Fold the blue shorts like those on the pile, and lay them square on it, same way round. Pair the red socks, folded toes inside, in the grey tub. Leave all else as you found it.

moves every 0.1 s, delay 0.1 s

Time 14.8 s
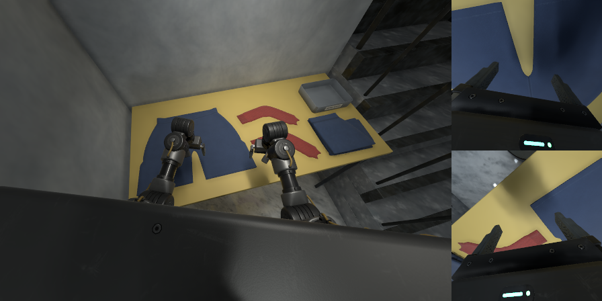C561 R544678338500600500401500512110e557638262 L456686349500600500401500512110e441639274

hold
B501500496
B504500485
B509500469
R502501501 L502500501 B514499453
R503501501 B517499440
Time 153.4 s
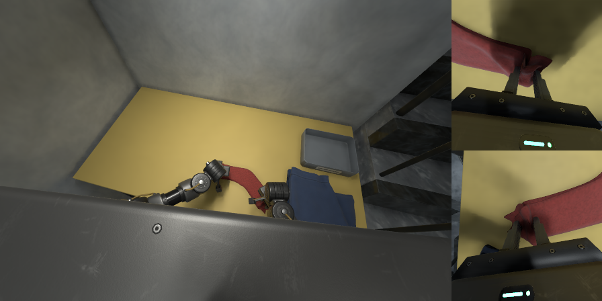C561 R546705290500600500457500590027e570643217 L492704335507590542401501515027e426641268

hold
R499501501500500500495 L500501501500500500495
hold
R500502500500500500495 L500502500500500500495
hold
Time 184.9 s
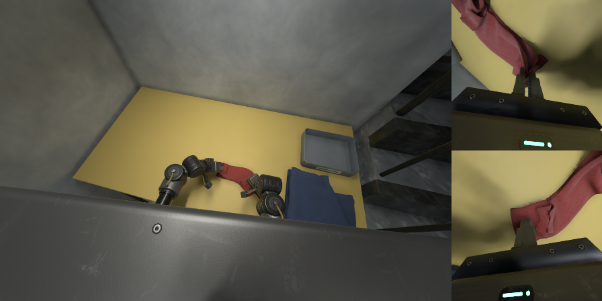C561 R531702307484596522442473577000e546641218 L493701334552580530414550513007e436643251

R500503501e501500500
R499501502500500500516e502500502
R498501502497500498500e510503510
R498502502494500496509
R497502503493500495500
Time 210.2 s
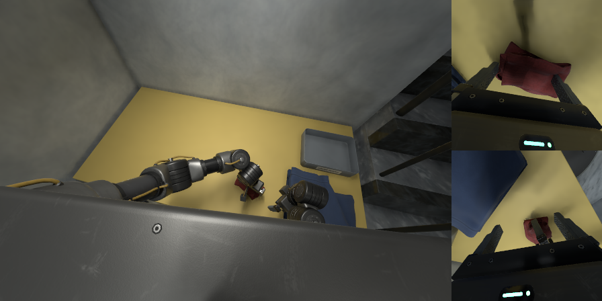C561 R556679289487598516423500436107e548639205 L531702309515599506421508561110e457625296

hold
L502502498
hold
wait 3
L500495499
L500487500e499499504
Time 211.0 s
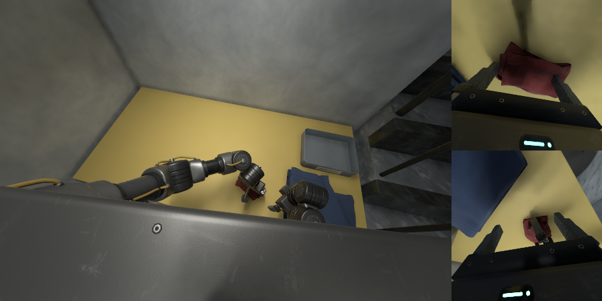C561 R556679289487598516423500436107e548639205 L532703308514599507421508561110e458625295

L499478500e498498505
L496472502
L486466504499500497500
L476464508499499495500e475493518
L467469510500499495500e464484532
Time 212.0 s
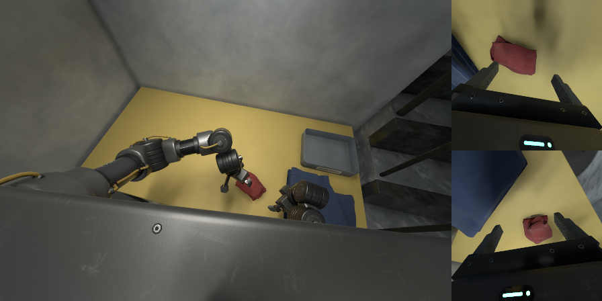C561 R556679289487598516423500436107e548639205 L512679313524597507422515561110e436616311

L456490501500501497500e449475515
L454491500e448475511
L452493498501501498500e446480501
L453495497501501498500
L455496496501502498500
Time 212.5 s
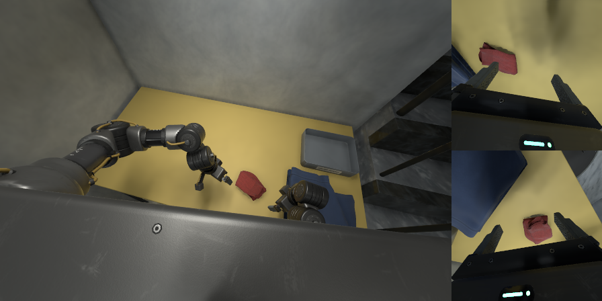C561 R556679289487598516423500436107e548639205 L490674313527596508423517562110e411605318

L459497496
L468499497501501499500
L478500498
L488500500
R501500500
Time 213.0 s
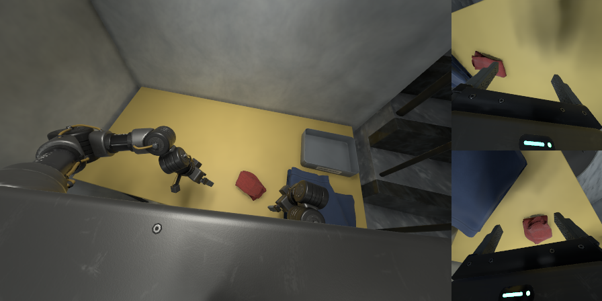C561 R556679289487598516423500436107e548639205 L472673312530595509425518564110e390601310

hold
hold
hold
Re507501499
Re520503499
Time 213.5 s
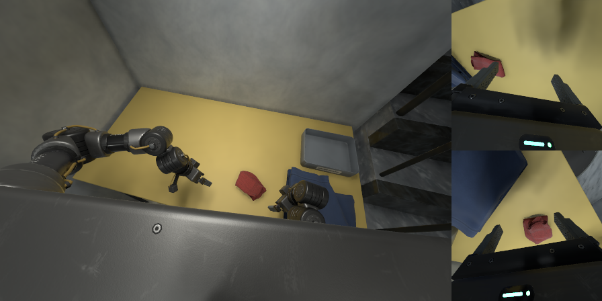C561 R556679289487598516423500436107e548639205 L471673312530595509425518564110e389601309

Re529504499
Re533503501
Re533502503
R499500501e531502506
R493500505499499499500e525503511
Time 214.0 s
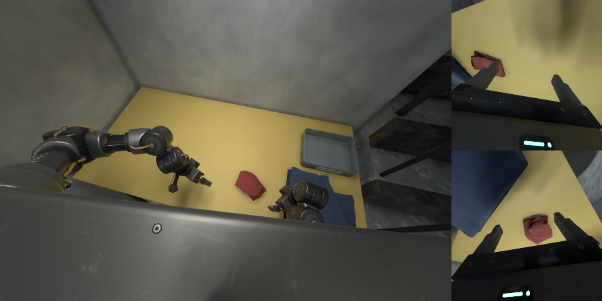C561 R556679289487598516423500436107e561640205 L471673312530595509425518564110e388601309

R486501511498499499500e519504518
R479502518497498498500e515505528
R474504522497498497500e511505535
R473506522496498496500
R475508520496498497500
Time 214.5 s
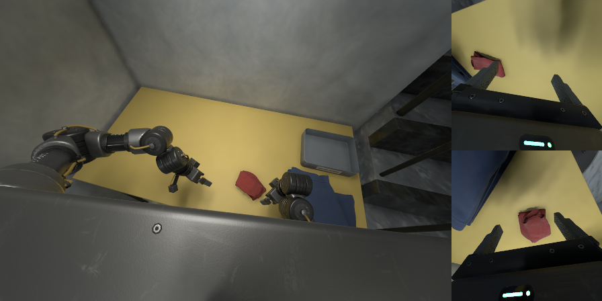C561 R547680296491599512425500434107e572642216 L471673312530595509425518564110e389601309

R478509518496498497500
R481511516495498497500
R484517514495498496500
R486522511496498496500
R491523508497498497500
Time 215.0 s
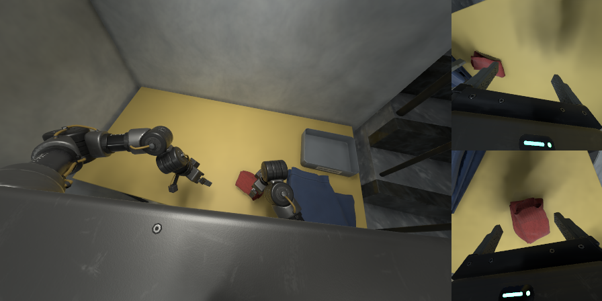C561 R538687305497600503427500432107e570643232 L471673312530595509425518564110e389601309

R494519505497499498500
R497511502 L500500499
hold
hold
R501500500
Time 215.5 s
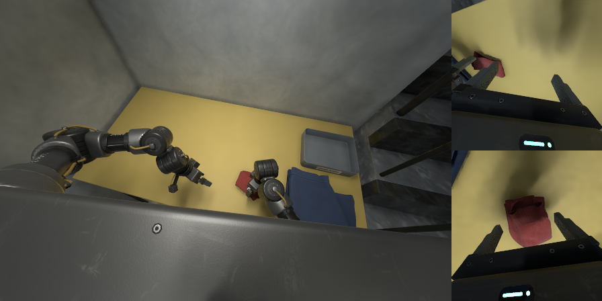C561 R535694306500600500428500431107e566643236 L471673312530595509425518564110e389601309

hold
R500502500
R500504500
R500508500
R500512500
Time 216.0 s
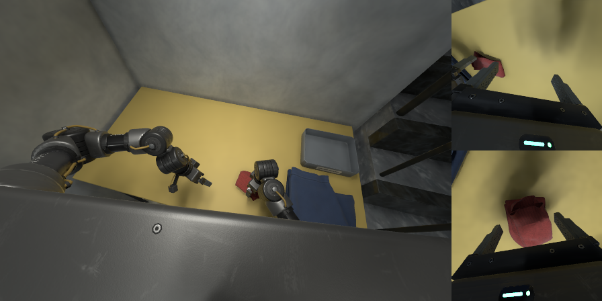C561 R536695306500600500428500431107e566643236 L471673312530595509425518564110e389601309

R500514499
R500514500
R500514500
R500515500
R500513500
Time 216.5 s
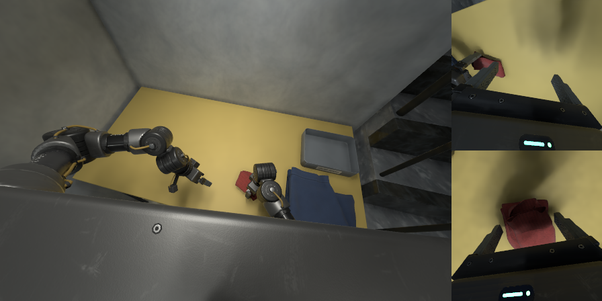C561 R536702306500600500427499431107e563643235 L471673312530595509425518564110e389601309

R500510500
R501506501
R501503500
hold
hold
hold
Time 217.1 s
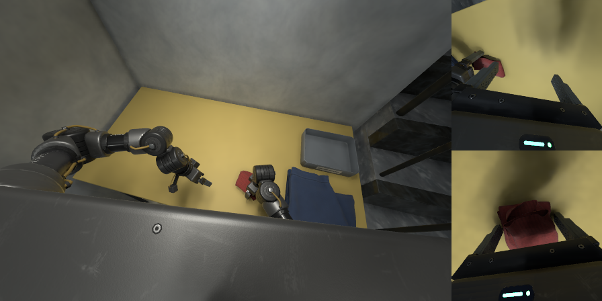C561 R536706307500600500428500431107e561643235 L471673312530595509425518564110e389601309

R500501499500500500497
hold
hold
R500501500499500500497
hold
R500501500499500500497
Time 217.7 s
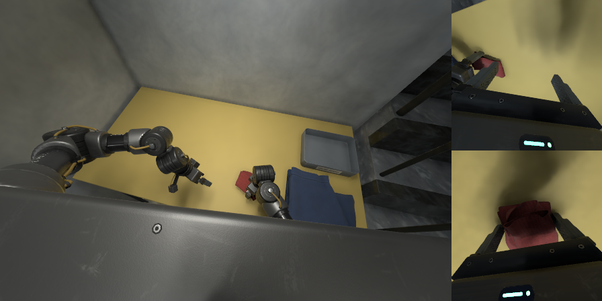C561 R536706307500600500428500431101e562643235 L471673312530595509425518564110e389601309

hold
R500501499500500501497
hold
R500501499499500500497
R500501499499500500500
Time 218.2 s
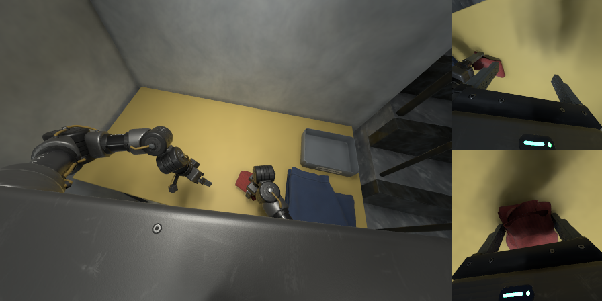C561 R536706307500600501428500431095e562643234 L471673312530595509425518564110e389601309

R501501500499500500497
hold
R500501499500500500497
hold
hold
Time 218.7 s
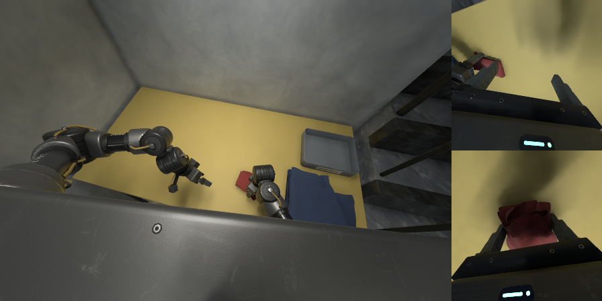C561 R536706307500600500428500431086e562643235 L471673312530595509425518564110e389601309

R500500500
R500500500499500500497
hold
R500500500500500500497
hold
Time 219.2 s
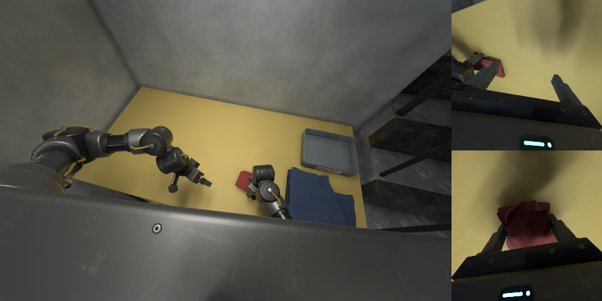C561 R536706306500600500428500431083e562643235 L471673312530595509425518564110e389601309

R500500500500500500497
hold
hold
hold
R501500500500500500497
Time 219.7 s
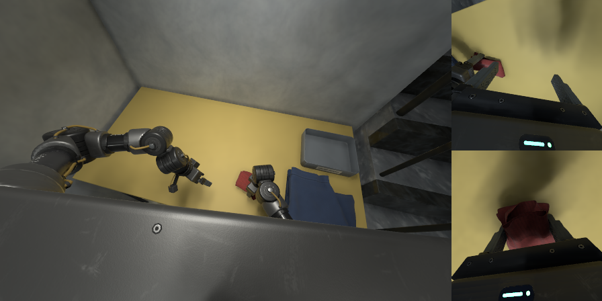C561 R535706306500600500428500431078e562643235 L471673312530595509425518564110e389601309

hold
R500500500500500500497
hold
R500500500500500500497
hold
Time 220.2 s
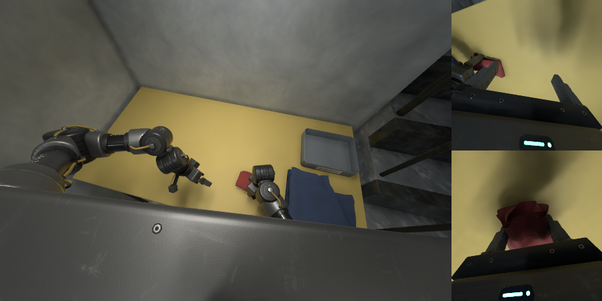C561 R536706307500600500428500431069e562643235 L471673312530595509425518564110e389601309

R500500500500500500497
hold
R500500500500500500497
hold
R500500500500500500497
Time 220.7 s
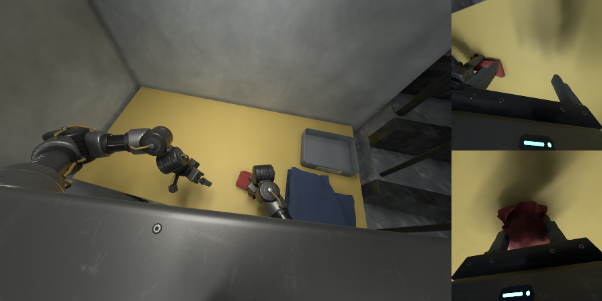C561 R536706307500600500428500431063e562643235 L471673312530595509425518564110e389601309

hold
R500500500500500500497
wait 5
R500500499500500500497
hold
hold
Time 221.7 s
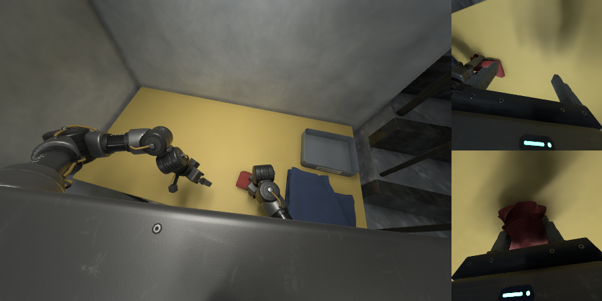C561 R536706307500600500428500431058e562643235 L471673312530595509425518564110e389601309

R500500500500500500497
hold
R500500500500500500497
hold
hold
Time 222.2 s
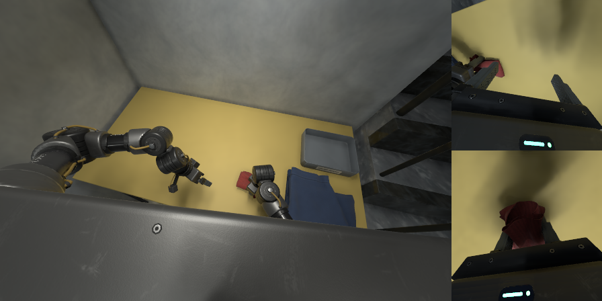C561 R536706306500600500428500431049e562643235 L471673312530595509425518564110e389601309

R501500500500500500497
hold
R500500500500500500497
hold
R500500500500500500497
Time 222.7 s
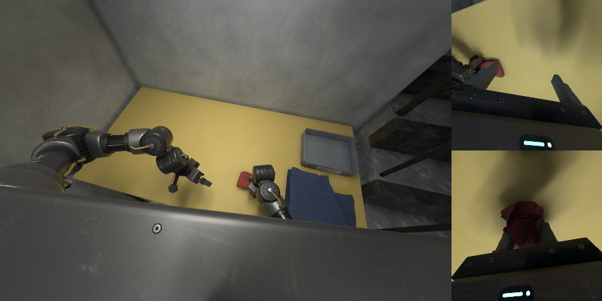C561 R536706306500600500428500431044e562643235 L471673312530595509425518564110e389601309

hold
hold
hold
R500500500500500500497
hold
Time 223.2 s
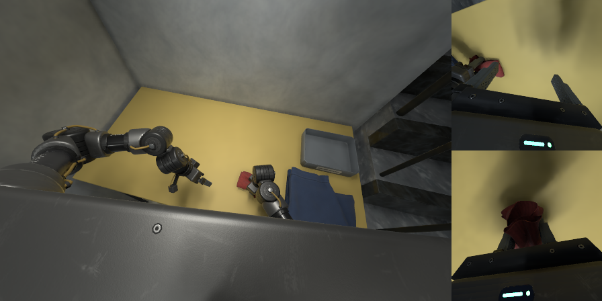C561 R536706306500600500428500431038e562643235 L471673312530595509425518564110e389601309

R500500500500500500497
hold
R500500500500500500497
hold
R500500500500500500497
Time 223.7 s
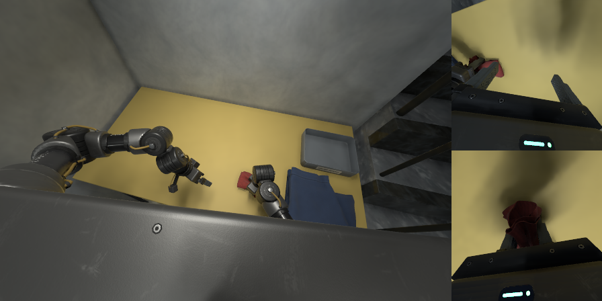C561 R536706307500600500428500431033e562643235 L471673312530595509425518564110e389601309

hold
R500500500500500500497
hold
R500500500500500500497
hold
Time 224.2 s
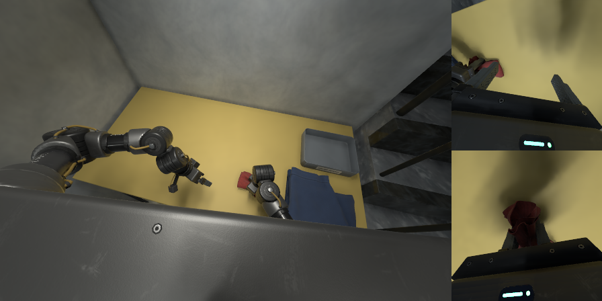C561 R536706307500600500428500431029e562643235 L471673312530595509425518564110e389601309

R500500500500500500497
hold
R500500500500500500497
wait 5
R500494501502500501500
R500488502504501502500
R500480504506502502497
R501474506508502502500
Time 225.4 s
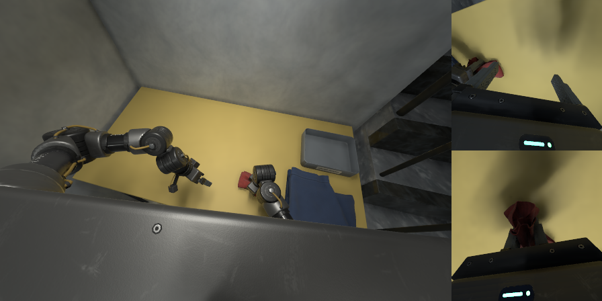C561 R536704307499600502427501431023e562643234 L471673312530595509425518564110e389601309

R503468510510503503500
R506467513511505504500
R510466516512507504500
R513468518511508503500
R516471519510509503500
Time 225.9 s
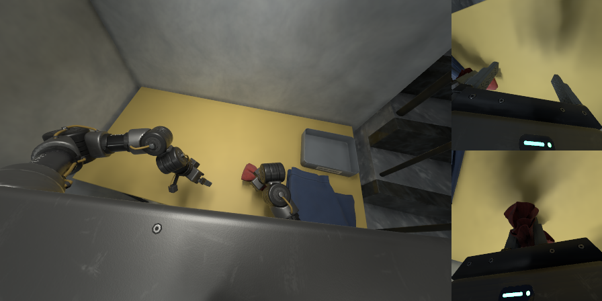C561 R538688312495598520422508438022e568643231 L471673312530595509425518564110e389601309

R518476520508509503500
R521480521506510502500
R523483521505511502497
R529485522504512502500
R529488520503511503500
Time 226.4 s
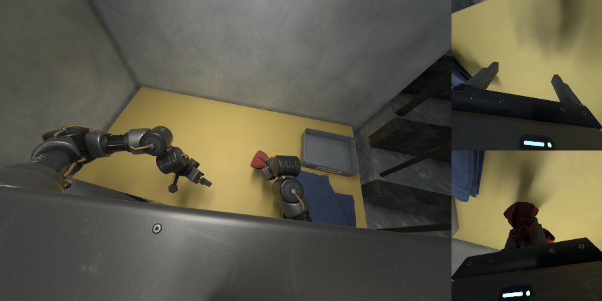C561 R548676322495594533413512453022e571643233 L471673312530595509425518564110e389601309

R520492513502508502500
R508497505
hold
R500500500500500499500
hold
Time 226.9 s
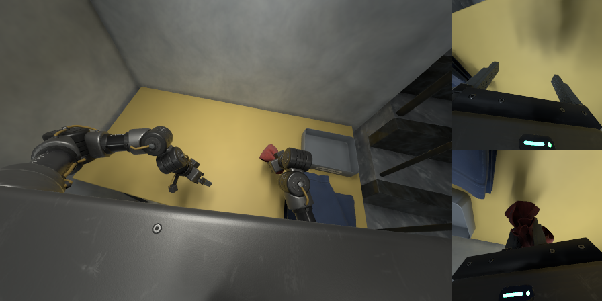C561 R556673328496593536408511463021e568643235 L471673312530595509425518564110e389601309

hold
hold
hold
hold
R500500499
R501500500
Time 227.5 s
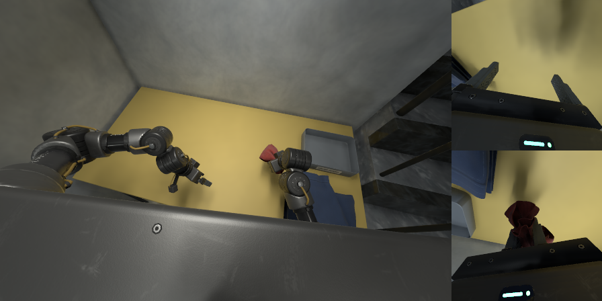C561 R556673328497593536408511463021e570643236 L471673312530595509425518564110e389601309

R512496507501504501500
R526492515502509502500
R537491519502512503500
R539493519502513503500
R539495518501512503500
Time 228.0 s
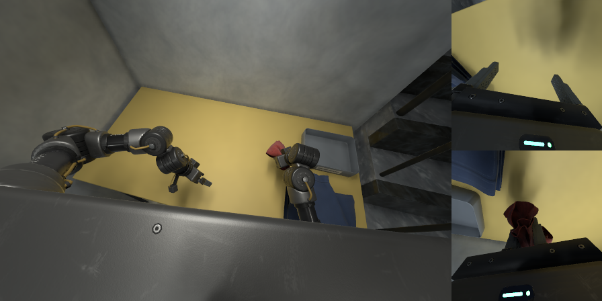C561 R564671333498592538404510473020e567643239 L471673312530595509425518564110e389601309

R539497516501511502500
R538499514500510502500
R538500513500510502500
R539500512499509502497
R540501511498509501500
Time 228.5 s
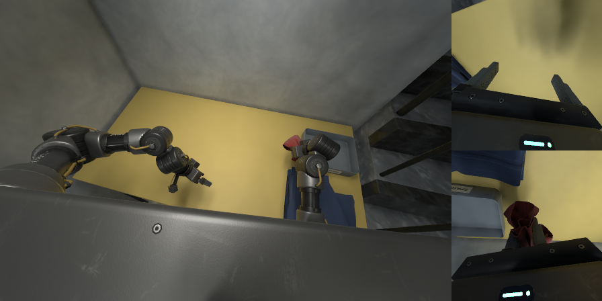C561 R584670340501592539400505491020e562642249 L471673312530595509425518564110e389601309

R541501510498509501500
R541502509498508501500
R541502508497508502500
R540502507497508502500
R540501507497508501500
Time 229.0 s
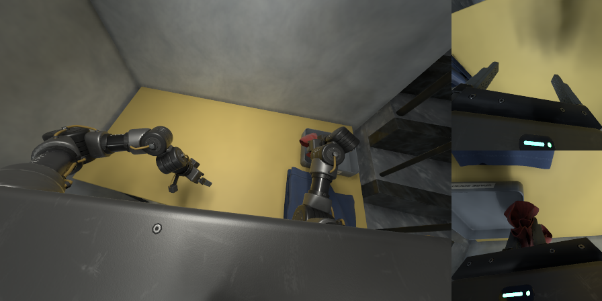C561 R604671345503593535400502505019e567638261 L471673312530595509425518564110e389601309

R539502506497507501500
R540504505496507501500
R541508503496508501500
R541513502495508501500
R539518502495508501500e521483523
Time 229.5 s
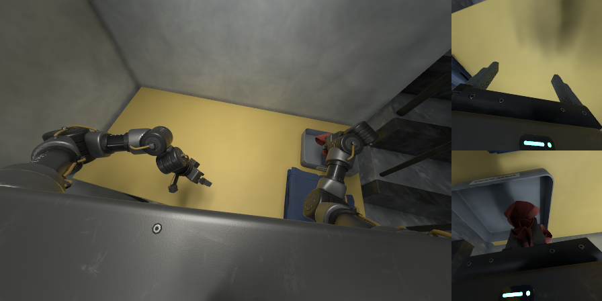C561 R624673348505596529402500518019e577633271 L471673312530595509425518564110e389601309

R529523501495506501500
R515526500495503500500
R505530499495501500500
R501533499496501500500
R500536500497500500500
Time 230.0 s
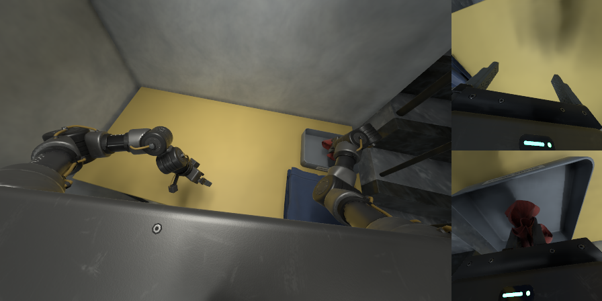C561 R636685348505598520403500526019e584626280 L471673312530595509425518564110e388601309

R500535500497500500500
R500529500498500501500
R500521500
R500512500
hold
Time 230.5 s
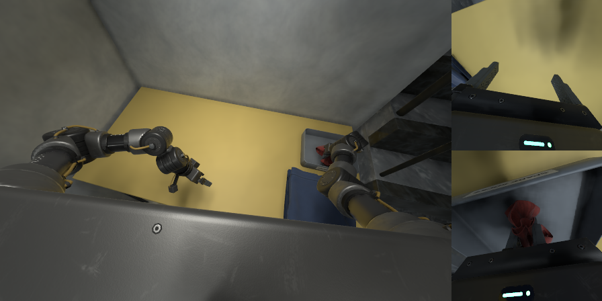C561 R636701348504599515404500526019e587623284 L471673312530595509425518564110e388601309

hold
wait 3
L500500500
hold
hold
R500501500499500500500
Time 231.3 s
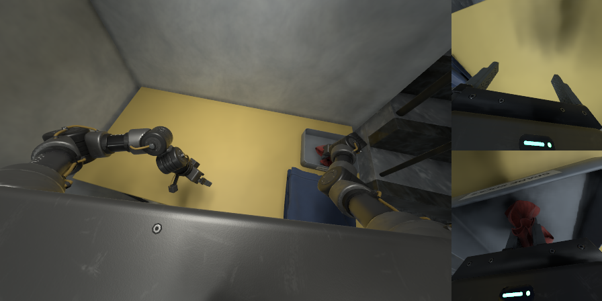C561 R637702348504599516404500526019e587622285 L471673312530595509425518564110e389601309

R500502500
R500503500499500500500
R500504499498500501500
R500504499
R500504500
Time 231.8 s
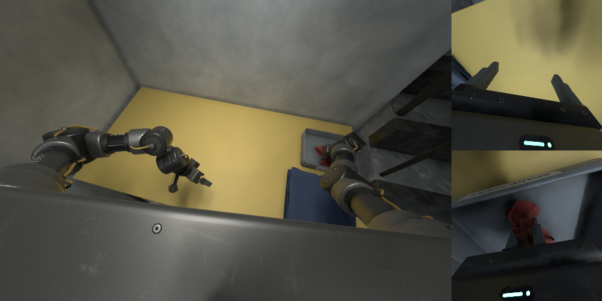C561 R637703348503599513403500526019e589621286 L471673312530595509425518564110e389601309

R500504500499500500500
R500502500
R500501500
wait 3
R500501500500500500509
hold
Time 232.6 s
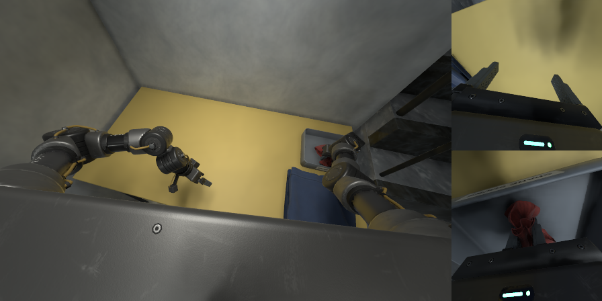C561 R637704348503599512403500526019e590619287 L471673312530595509425518564110e389601309

hold
hold
R500501500500500500510
hold
R500501500500500500512
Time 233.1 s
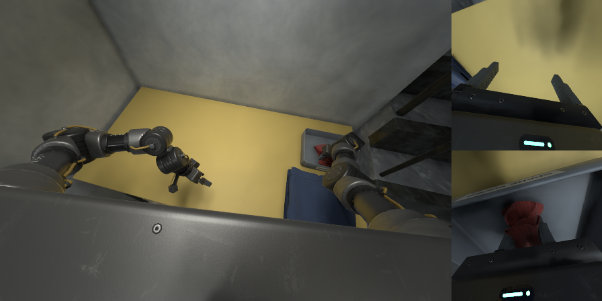C561 R637704348503599512403500526038e590619287 L471673312530595509425518564110e389601309

hold
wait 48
R500501499499500500513
hold
R500501500
hold
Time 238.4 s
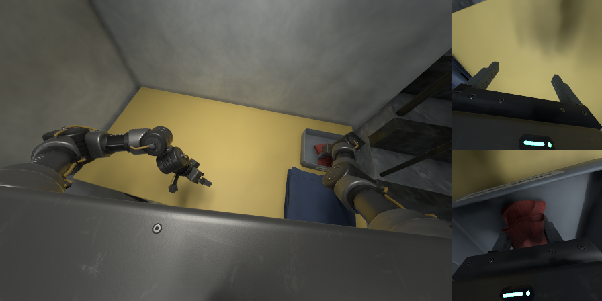C561 R637704348503599511403500526062e591619287 L471673312530595509425518564110e389601309

R500501500500500500516
hold
hold
hold
R500501500500500499516
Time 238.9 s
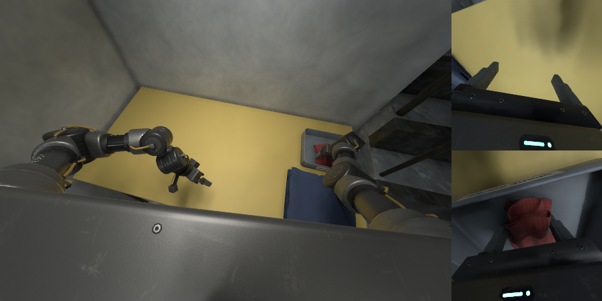C561 R637704348503599511403500526079e591619287 L471673312530595509425518564110e389601309

hold
hold
hold
R500501500500500500515
hold
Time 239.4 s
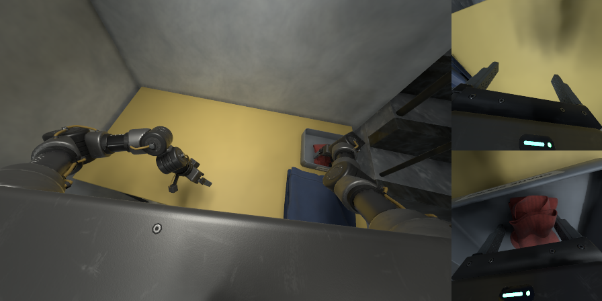C561 R637704348503599511403500526095e591619287 L471673312530595509425518564110e389601309

hold
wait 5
R497498501
R494493502
R493487502
R495481502
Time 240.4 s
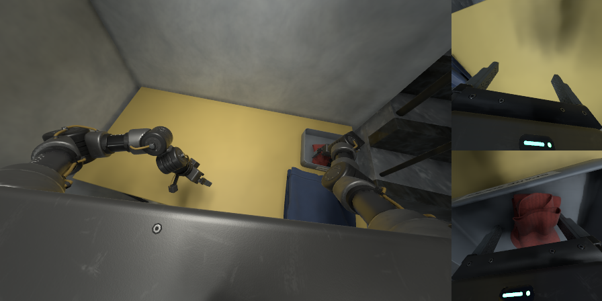C561 R635703349503599511403500526110e589620287 L471673312530595509425518564110e388601309

R497477502
R498476502
R498477503
R498477504501500500500
R499477505
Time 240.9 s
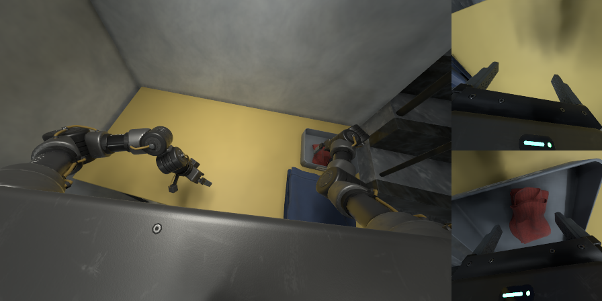C561 R634692350503599512403500526110e586623285 L471673312530595509425518564110e389601309

R499478505501500500500
R500482505
R501487503
R501493502
hold
